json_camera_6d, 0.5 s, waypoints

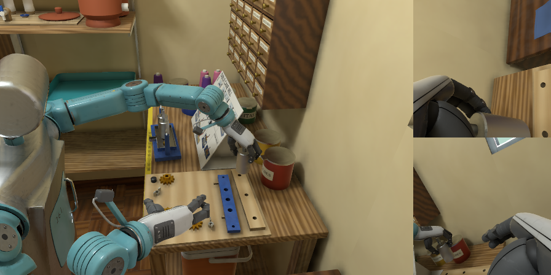R -67 138 655, -4 -15 99, 100 -2 4, 96, tips 15 -12 123, 21 106 124, 4 106 125. L 121 58 995, 17 65 74, -84 -31 45, 39, tips 16 -19 124, 24 -73 126, 6 -73 126. Base. Camera 1616, 3 -84 -54
{"right": {"position": [-0.067, 0.138, 0.655], "rotation": [-0.013, -0.988, -0.155, 0.999, -0.019, 0.039], "gripper": 0.096, "thumb": [0.015, -0.012, 0.123], "index": [0.021, 0.106, 0.124], "middle": [0.004, 0.106, 0.125]}, "left": {"position": [0.121, 0.058, 0.995], "rotation": [-0.520, 0.699, -0.491, -0.838, -0.306, 0.451], "gripper": 0.039, "thumb": [0.016, -0.019, 0.124], "index": [0.024, -0.073, 0.126], "middle": [0.006, -0.073, 0.126]}, "base": [0.000, 0.000, 0.000]}

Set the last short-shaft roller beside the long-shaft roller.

{"right": {"position": [-0.067, 0.138, 0.655], "rotation": [-0.013, -0.988, -0.155, 0.999, -0.019, 0.038], "gripper": 0.096, "thumb": [0.015, -0.012, 0.123], "index": [0.021, 0.106, 0.124], "middle": [0.004, 0.106, 0.125]}, "left": {"position": [0.055, -0.026, 1.074], "rotation": [-0.451, 0.720, -0.527, -0.882, -0.267, 0.389], "gripper": 0.024, "thumb": [0.016, -0.040, 0.119], "index": [0.023, -0.063, 0.123], "middle": [0.006, -0.063, 0.122]}, "base": [0.000, 0.000, 0.000]}
